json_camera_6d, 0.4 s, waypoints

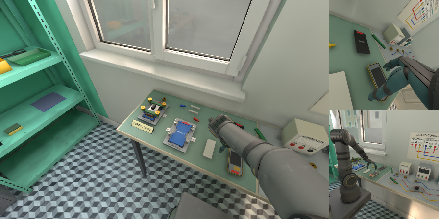R 282 174 565, -1 70 72, 100 -2 3, 73, tips 13 -4 105, 18 82 106, 4 82 105. Base. Head 26 45. Camera 593, 0 -70 -71
{"arm": {"position": [0.282, 0.174, 0.565], "rotation": [-0.039, -0.716, 0.697, 0.999, -0.021, 0.034], "gripper": 0.073, "thumb": [0.013, -0.004, 0.105], "index": [0.018, 0.082, 0.106], "middle": [0.004, 0.082, 0.105]}, "base": [0.000, 0.000, 0.000], "head": [0.459, 0.794]}

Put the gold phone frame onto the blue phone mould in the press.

{"arm": {"position": [0.315, 0.197, 0.558], "rotation": [0.393, -0.653, 0.647, 0.920, 0.279, -0.276], "gripper": 0.073, "thumb": [0.013, -0.003, 0.105], "index": [0.018, 0.082, 0.106], "middle": [0.004, 0.083, 0.105]}, "base": [-0.001, 0.001, 0.000], "head": [0.457, 0.794]}
